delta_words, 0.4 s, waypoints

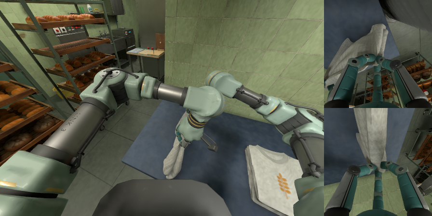R 167 422 433, -20 93 31, -56 -36 74, 4, tips 0 -10 146, 11 6 147, -6 4 148. L 89 422 245, -16 99 6, -39 0 -92, 4, tips 0 1 147, 11 -9 147, -12 -9 146. Base. Head 0 42. Camera 743, 0 67 74, 100 0 0

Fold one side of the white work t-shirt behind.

R right 15 down 3 near 6 tipleft 1 open 37t500530478i464480467m539477460 L right 14 down 3 near 6 tipaway 0 open 37t500469475i463523466m535522468 B500500500
